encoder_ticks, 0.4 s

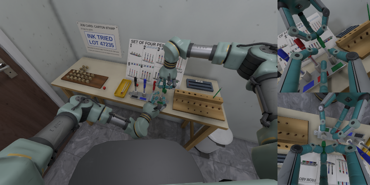R joints 95 32 -101 89 -116 98 155, 549 -178 132, 0 0 -100, 64 77 0, 7, tips 0 -11 132, 10 5 132, -10 6 132. L joints 64 7 -119 99 -16 -87 -129, 514 -148 84, 82 -57 1, -57 -82 0, 37, tips 0 26 147, 23 -13 147, -23 -13 147. Torso joints 363. Base. Camera 105 -5 595, 66 -3 -75, -5 -100 0
3128,2416,899,3058,731,3164,3814,7,0,-11,132,10,5,132,-10,6,132,2775,2122,695,3172,1863,1053,579,37,0,26,147,23,-13,147,-23,-13,147,363,0,0,2048

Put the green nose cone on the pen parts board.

3141,2415,887,3059,745,3158,3697,0,0,0,124,-4,-2,119,4,-2,119,2775,2122,695,3172,1863,1052,579,37,0,27,146,23,-13,147,-23,-13,147,363,0,0,2048
